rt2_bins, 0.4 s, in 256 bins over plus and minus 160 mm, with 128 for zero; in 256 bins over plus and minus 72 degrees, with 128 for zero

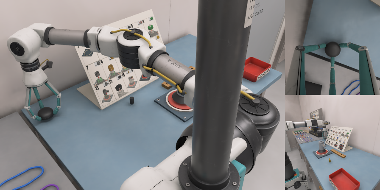R 714 8 26, 0 0 -100, -99 10 0, 53, tips 0 -33 199, 29 17 199, -29 17 199. Base. Camera -104 225 705, 59 -52 -62, -66 -75 -1

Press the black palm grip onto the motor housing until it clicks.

0 96 78 168 127 128 133 199 128 128 128 128 128 128 128 128 128 128 128 128
